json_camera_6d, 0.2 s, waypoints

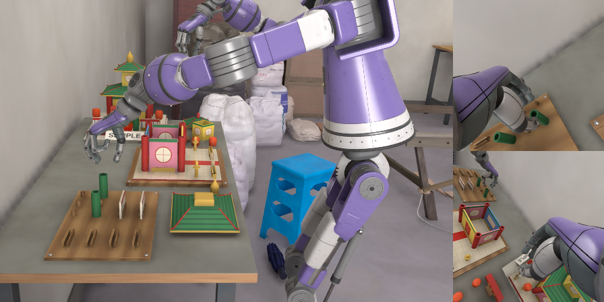R -126 -341 1667, -6 94 33, -82 14 -55, 20, tips 15 30 125, 24 65 125, 6 64 125, -10 40 66. L -316 17 1258, -5 94 33, 100 2 9, 33, tips 15 -23 124, 24 -71 125, 7 -71 126, -10 -40 66. Base. Camera 1346, 5 -94 -33
{"right": {"position": [-0.126, -0.341, 1.667], "rotation": [0.563, 0.304, -0.769, -0.824, 0.140, -0.548], "gripper": 0.020, "thumb": [0.015, 0.030, 0.125], "index": [0.024, 0.065, 0.125], "middle": [0.006, 0.064, 0.125], "ring": [-0.010, 0.040, 0.066]}, "left": {"position": [-0.316, 0.017, 1.258], "rotation": [-0.074, -0.338, 0.938, 0.996, 0.021, 0.087], "gripper": 0.033, "thumb": [0.015, -0.023, 0.124], "index": [0.024, -0.071, 0.125], "middle": [0.007, -0.071, 0.126], "ring": [-0.010, -0.040, 0.066]}, "base": [0.000, 0.000, 0.000]}

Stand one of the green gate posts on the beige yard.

{"right": {"position": [-0.127, -0.341, 1.667], "rotation": [0.563, 0.303, -0.769, -0.824, 0.141, -0.549], "gripper": 0.020, "thumb": [0.015, 0.029, 0.125], "index": [0.024, 0.065, 0.125], "middle": [0.006, 0.064, 0.125], "ring": [-0.010, 0.040, 0.065]}, "left": {"position": [-0.325, 0.038, 1.253], "rotation": [-0.075, -0.338, 0.938, 0.996, 0.025, 0.089], "gripper": 0.033, "thumb": [0.015, -0.023, 0.124], "index": [0.024, -0.071, 0.125], "middle": [0.007, -0.071, 0.125], "ring": [-0.010, -0.041, 0.065]}, "base": [0.000, 0.000, 0.000]}
